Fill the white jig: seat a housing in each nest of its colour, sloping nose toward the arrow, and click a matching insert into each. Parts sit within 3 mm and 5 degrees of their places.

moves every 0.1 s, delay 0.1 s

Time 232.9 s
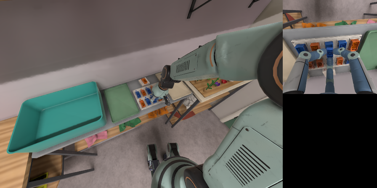C556 R522635334482598513403481513020t500482647i515509646m485509646e549512267

hold
R500500500
hold
hold
R500502500500499500500
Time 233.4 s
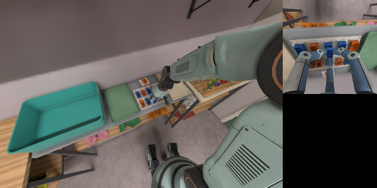C556 R522635333482598513403481512020t500482647i515509646m485509646e549513267

R501505499t500504498i496496498m505498498
R501505499500499499500
R501504499
R501502500
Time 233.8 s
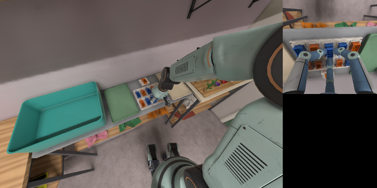C556 R522637333483598513402481511020t500482646i516508646m485509646e548513268

R502502500
R500502500496501495500
R498502501492501490500
R496502503491501488500
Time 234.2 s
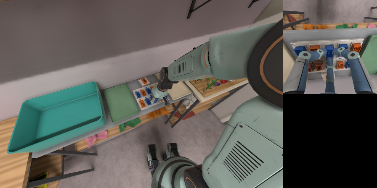C556 R522638333488599509402487512019t500482646i516508646m486510646e548513269

R497502503491501490500t500503499i496498498m502497498
R499502501494500493500t500501500i499499500m501499500
Rt500499500i501501500m499501500
Rt500497500i503501500m497502500
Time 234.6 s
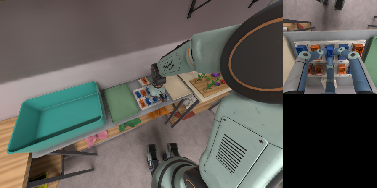C556 R522638333500600499401501513020t500481646i516509647m486510646e544517275

R500501500t500495500i504502500m496502500
Rt500496500
Rt500498500i503502500m497501500
Rm497501500
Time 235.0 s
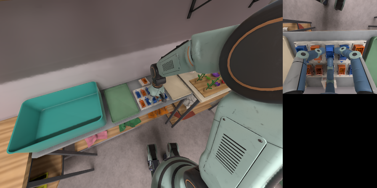C556 R522639333500600499401501513029t500477646i520511647m482512646e544517275

Rm498500500
R500498500t500499500
R500497500
hold
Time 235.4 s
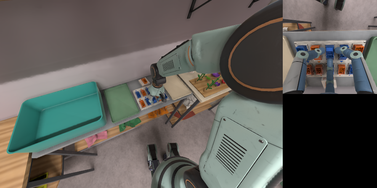C556 R522638333500600499401501513031t500476646i521512646m480512646e544517275

hold
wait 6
R500497500499506499500
R500495499497513498500
R501495499494522497500
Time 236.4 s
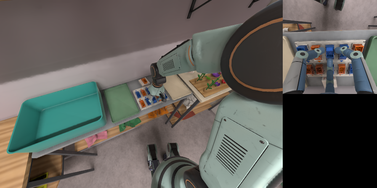C556 R522637333501600498401501517032t500476646i521512646m480512646e544517275

R501497498492531495500
R501499498492536492500
R501500498492538489500
R501502498492537488500
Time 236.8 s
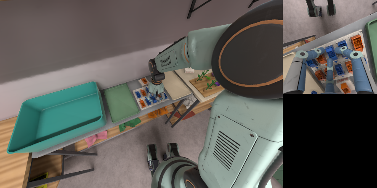C556 R522636332506599487418512555032t500476646i521512646m480512646e543519278

R501504498493533489500
R501504499496524491500
R501503499497517493500t500501500
R500503499t500503499i495498498m504498499
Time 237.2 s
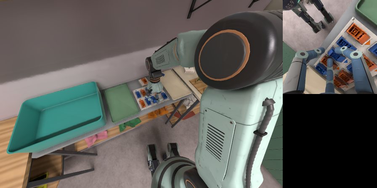C556 R523637331512596473455529584032t500476646i521512646m480512646e540523285

R500504500500502500500t500504500i496498500m503498500
Rt500504500
R500501500500500500500t500503501i498499501m503498501
Rt500504500i497498500
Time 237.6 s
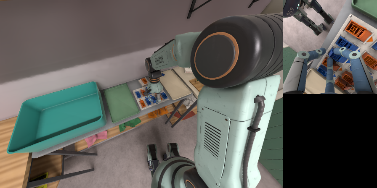C556 R523638331512595471462532587025t500480646i518510646m483510646e540525286

Rt500505500i496498500m504498500
Rt500501499i499499499m501499499
Rt500502498i495497497m505497497
Rm506497497
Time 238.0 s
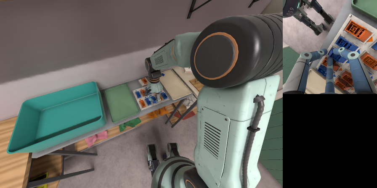C556 R523638331512595471462532587019t500484646i516509647m484509647e539525286

Rt500503499i494498498
hold
hold
hold
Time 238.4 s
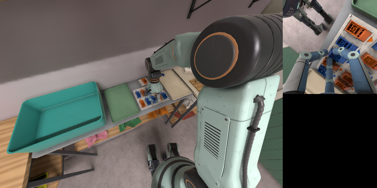C556 R523638331512595471462532587017t500486645i516507646m484507646e539525286

hold
hold
hold
hold
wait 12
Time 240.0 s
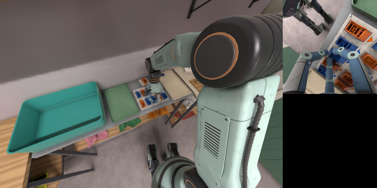C556 R523638331512595471462532587016t500487645i516507646m484507646e540525286

hold
hold
hold
hold
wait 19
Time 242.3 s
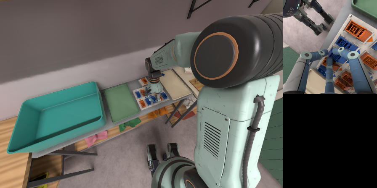C556 R523638331512595471462532587016t500487645i516507646m484507646e540525286

hold
R500499499504500502500t500499500i495499498
R501499498508500503500
R501498497512500505500i494499498
R501498497514500506500t500501500
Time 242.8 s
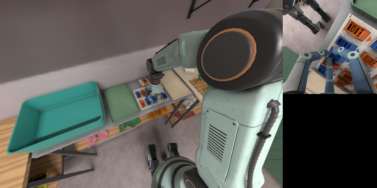C556 R523638330509597478461524589017t500486645i516507646m484507646e541522283

R501498497515500506500t500501500
R501499497514500506500
R500499498509500504500
hold
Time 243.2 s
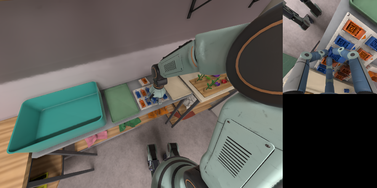C556 R523638330500600499460501592016t500487645i516507646m484507646e545516273

hold
hold
hold
R500501502494500497500
